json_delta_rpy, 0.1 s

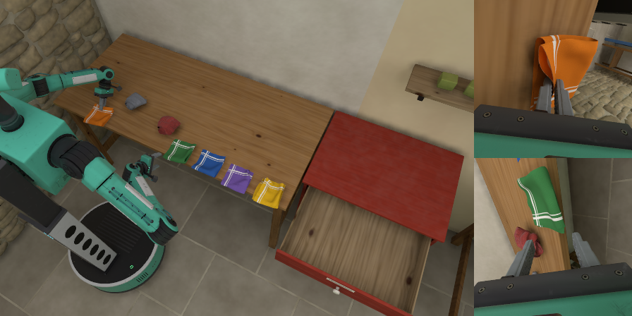R 376 -252 874, 78 0 -62, -62 0 -78, 59. L 547 279 823, -67 -4 -74, -74 -3 67, 6. Base. Camera -219 -1088 2385, 45 27 -85, 46 -88 -4

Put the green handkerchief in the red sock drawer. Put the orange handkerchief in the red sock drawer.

{"left": {"position": {"x": -0.6, "y": -0.1, "z": 0.8}, "grip": 0.13}}
